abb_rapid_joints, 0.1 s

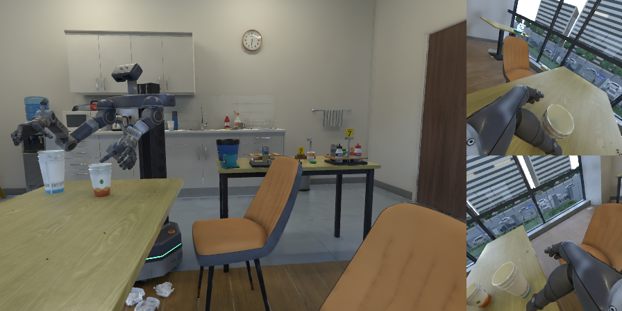R joints 6 63 -42 68 42 -51 70, 683 82 963, 15 84 -52, 98 -18 -1, 96, tips 15 -12 123, 21 106 124, 4 106 125, -13 107 122, -28 104 102. L joints -10 53 66 84 -16 -46 36, 636 501 875, 86 -9 -50, -10 -99 0, 96, tips 15 12 123, 21 -106 124, 4 -106 125, -12 -107 122, -28 -104 102. Torso joints 440. Base. Camera 1344 1377 1022, -89 -44 -13, -44 90 -1
T_ROB_R: MoveAbsJ [5.9,63.1,-41.6,68.3,42.1,-51.4,70.0], vmax, fine, tool0;
T_ROB_R: g_MoveTo 96.0;
T_ROB_R: Set_thumb [15.0,-12.0,123.1];
T_ROB_R: Set_index [21.1,105.7,124.2];
T_ROB_R: Set_middle [4.0,106.3,125.3];
T_ROB_R: Set_ring [-12.5,106.7,121.6];
T_ROB_R: Set_little [-28.1,104.4,102.2];
T_ROB_L: MoveAbsJ [-10.0,52.8,65.5,84.5,-16.0,-45.9,36.4], vmax, fine, tool0;
T_ROB_L: g_MoveTo 96.0;
T_ROB_L: Set_thumb [14.8,11.7,123.1];
T_ROB_L: Set_index [21.3,-105.7,124.2];
T_ROB_L: Set_middle [4.0,-106.0,125.5];
T_ROB_L: Set_ring [-12.2,-107.0,121.6];
T_ROB_L: Set_little [-27.9,-104.1,102.1];
Set_torso [439.9];
Set_base [0.0,0.0,0.0];

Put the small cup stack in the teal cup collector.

T_ROB_L: MoveAbsJ [-9.9,52.8,65.5,83.5,-16.3,-45.1,36.6], vmax, fine, tool0;
T_ROB_L: Set_thumb [14.8,12.0,123.3];
T_ROB_L: Set_index [21.3,-105.8,124.4];
T_ROB_L: Set_middle [4.1,-106.2,125.5];
T_ROB_L: Set_ring [-12.2,-107.2,121.6];
T_ROB_L: Set_little [-27.9,-104.2,102.1];
Set_base [0.1,0.0,0.0];
